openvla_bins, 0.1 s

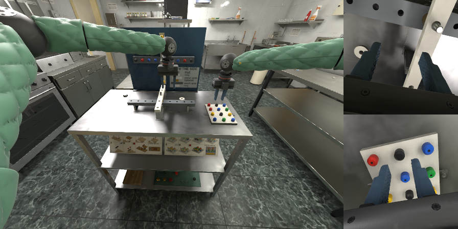R 297 -103 720, 0 80 60, 100 2 -3, 32. L -20 -173 702, 0 80 60, -100 -2 4, 58. Camera 430, 0 -80 -61

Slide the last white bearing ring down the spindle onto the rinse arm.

128 128 128 128 128 128 74 140 127 141 128 128 128 135
